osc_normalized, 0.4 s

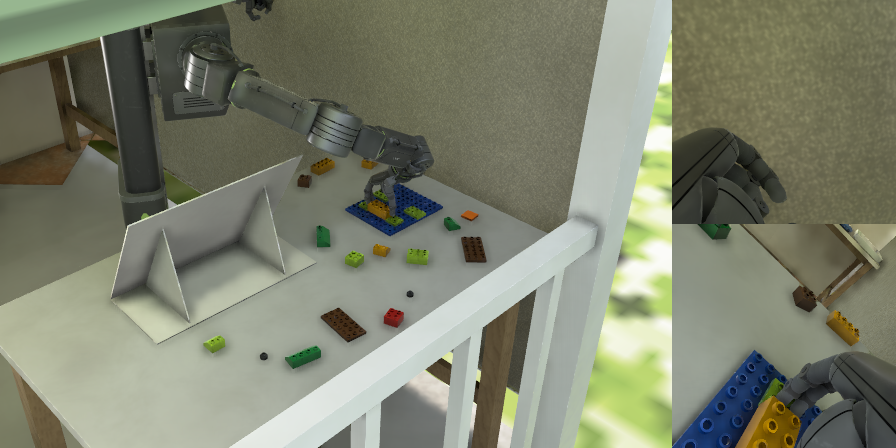R 462 -209 31, 0 0 -100, -48 88 0, 63, tips 13 -1 105, 20 75 105, 5 74 105, -9 35 47, -18 35 43. L 300 558 273, 31 15 -94, -85 -39 -34, 9, tips 14 -24 91, 14 -55 92, 5 -37 62, -8 -34 56, -18 -33 50. Base. Camera -37 -1831 1077, 19 82 -55, 97 -23 0

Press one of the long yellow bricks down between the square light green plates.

[0.001, -0.008, 0.090, 0.000, 0.000, 0.000, -0.73, -0.003, -0.001, 0.000, 0.000, 0.032, 0.000, 0.000, 0.028, 0.000, 0.001, -0.004, 0.020, -0.004, 0.002, 0.012, 0.000, 0.000, 0.000, 0.000, 0.000, 0.000, 0.79, 0.000, 0.000, 0.000, 0.000, 0.000, 0.000, 0.000, 0.000, 0.000, 0.000, 0.000, 0.000, 0.000, 0.000, 0.000, 0.000, 0.000, 0.000]
